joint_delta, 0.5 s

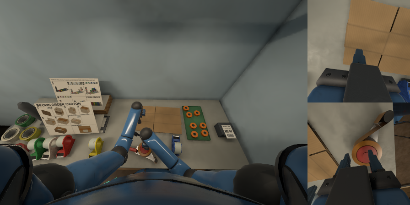R joints -46 1 100 0 -101 148, 332 47 90, 1 0 -100, -98 21 -1, 55. L joints -12 16 82 -2 -84 8, 577 117 102, 24 -2 -97, -7 -100 0, 0. Torso joints 845. Base. Head 0 52. Camera 105 4 904, 61 0 -79, 0 -100 0

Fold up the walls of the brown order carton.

R581523549472435226445 L509543423502534493500 B500500500
